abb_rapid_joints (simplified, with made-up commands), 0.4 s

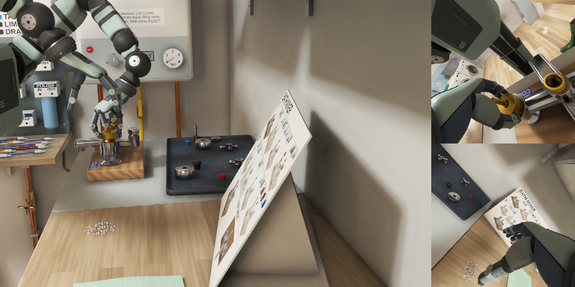R joints 157 51 61 137 73 -9 -7, 403 -209 248, 0 0 -100, 100 0 0, 81, tips 13 -10 103, 18 89 104, 3 90 105, -11 90 102. L joints 136 17 35 110 13 -59 -136, 362 84 121, 3 2 -100, 87 49 3, 42, tips 15 -12 105, 20 -67 106, 5 -66 105, -9 -36 47. Torso joints 767. Base. Camera 663 -1212 433, -1 97 -26, 100 0 -2
T_ROB_R: MoveAbsJ [157.4,50.6,60.6,136.9,72.9,-9.1,-7.3], v10, fine, tool0;
T_ROB_R: g_MoveTo 80.6;
T_ROB_R: Set_thumb [12.5,-10.3,103.3];
T_ROB_R: Set_index [17.8,89.0,104.3];
T_ROB_R: Set_middle [3.3,89.6,105.3];
T_ROB_R: Set_ring [-10.6,89.9,102.2];
T_ROB_L: MoveAbsJ [136.0,16.6,34.9,109.8,13.4,-59.2,-136.2], v10, fine, tool0;
T_ROB_L: g_MoveTo 42.1;
T_ROB_L: Set_thumb [14.6,-11.9,104.8];
T_ROB_L: Set_index [20.4,-66.8,105.6];
T_ROB_L: Set_middle [5.2,-66.4,104.9];
T_ROB_L: Set_ring [-8.6,-35.8,47.1];
Set_torso [766.6];
Set_base [0.0,0.0,0.0];

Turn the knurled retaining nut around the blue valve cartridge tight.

T_ROB_R: MoveAbsJ [157.5,50.8,60.6,137.0,73.0,-9.1,-7.4], v10, fine, tool0;
T_ROB_L: MoveAbsJ [138.6,37.0,37.4,127.2,15.1,-26.1,-95.5], v300, fine, tool0;
T_ROB_L: g_MoveTo 45.2;
T_ROB_L: Set_thumb [13.6,-10.6,104.7];
T_ROB_L: Set_index [20.7,-67.7,105.5];
T_ROB_L: Set_middle [5.2,-67.8,104.8];
T_ROB_L: Set_ring [-8.6,-34.8,50.1];
